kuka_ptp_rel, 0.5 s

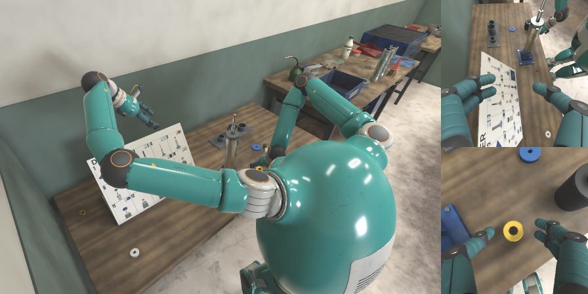R joints 117 26 -131 125 -132 62 67, 391 -110 52, 46 -15 -87, -29 -96 1, 67, tips 0 -43 145, 12 42 147, -12 42 147. L joints 91 88 -60 69 -44 96 -162, 495 368 409, 4 -64 -77, -100 -8 1, 57, tips 0 37 136, 12 -37 137, -12 -37 137. Torso joints 464. Base. Camera -243 507 921, 65 -38 -66, -47 -88 5

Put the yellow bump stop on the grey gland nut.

R: PTP_REL {A1 -5.02, A2 -0.25, A3 1.01, A4 -2.91, A5 -2.41, A6 2.05, A7 -1.20}
R: GRIP(54.3)
R: SET_thumb({thumb_x 0.0, thumb_y 7.6, thumb_z -0.5})
R: SET_index({index_x 0.0, index_y -5.8, index_z -0.5})
R: SET_middle({middle_x 0.0, middle_y -5.8, middle_z -0.5})
L: PTP_REL {A1 0.14, A2 0.11, A3 0.08, A4 0.06, A5 0.02, A6 0.06, A7 0.07}
L: GRIP(57.1)
